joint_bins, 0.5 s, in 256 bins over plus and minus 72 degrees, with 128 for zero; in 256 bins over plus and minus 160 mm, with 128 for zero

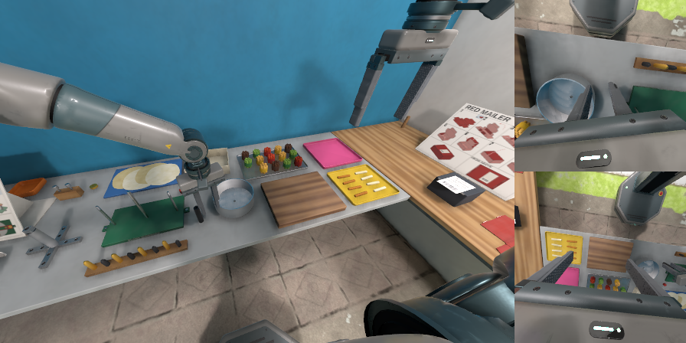R joints -6 129 23 108 -49 90 -152, 441 -428 419, 0 0 -100, 0 100 0, 128. L joints 116 12 -128 108 -72 54 -83, 538 33 99, 0 0 -100, -27 96 0, 40. Torso joints 704. Base. Camera 135 -25 599, 72 -21 -67, -28 -96 0

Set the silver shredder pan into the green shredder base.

128 128 128 128 128 128 128 255 123 125 129 112 132 132 117 80 128 128 128 128
